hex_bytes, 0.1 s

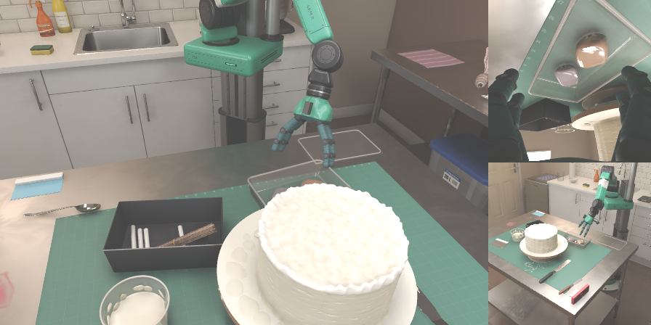R 151 530 794, -22 89 -40, 82 -5 -57, 126, tips 18 -72 147, 18 73 147, -18 74 147, -18 -74 146. Camera 638, 0 57 82, 100 0 0

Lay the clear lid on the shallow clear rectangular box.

9207EE7B48398908BB000800800800800800800800800800800800800
